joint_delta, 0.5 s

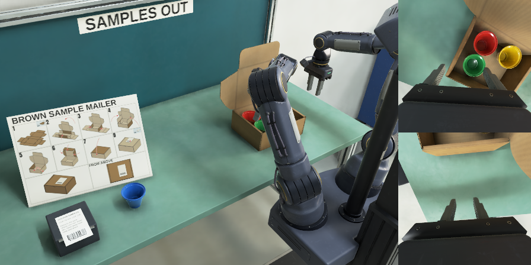R joints -14 14 -11 92 -18 76 -81, 441 -254 142, 0 0 -100, 100 -1 0, 40. L joints -16 20 29 101 -40 73 79, 412 56 146, 25 9 -96, 37 -93 0, 90. Torso joints 424. Base. Camera -478 917 923, 68 -44 -59, -53 -85 2

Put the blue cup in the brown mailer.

R500501500499500500500500 L693294434607607407094518 B500500500
